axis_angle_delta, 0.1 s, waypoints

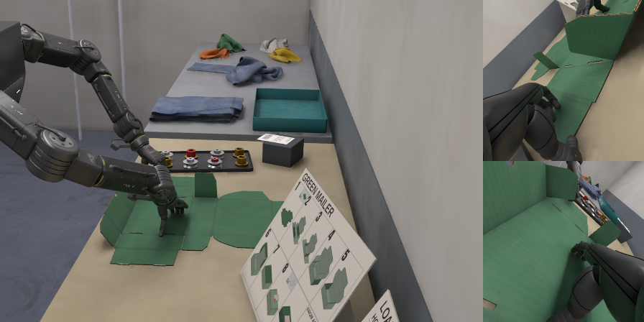R 535 -81 -3, 2 2 -100, 19 98 3, 81, tips 12 -31 88, 18 110 89, 3 110 91, -11 111 88, -26 105 70. L 469 235 2, 11 -8 -99, -83 54 -14, 31, tips 14 -9 91, 13 -68 91, 5 -37 62, -8 -34 56, -18 -33 50. Base. Camera 676 -1642 787, 4 93 -36, 100 -3 2

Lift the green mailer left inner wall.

right position: -0.3 -0.2 -1.3; rotation: -0.65 0.44 0.62 2.0; thumb: -0.1 0.8 0.6; index: -0.1 0.0 -0.1; middle: 0.5 -2.4 0.9; ring: 0.0 0.0 0.0; little: 0.0 0.1 -0.1
left position: 0.6 -0.1 0.4; rotation: -0.55 -0.83 0.01 4.5; gripper: 2.9; thumb: -0.3 -0.3 -0.1; index: 0.0 0.0 0.0; middle: 0.0 0.1 0.0; ring: 0.0 0.0 0.0; little: 0.0 0.0 -0.1
base: 0.0 0.0 0.0
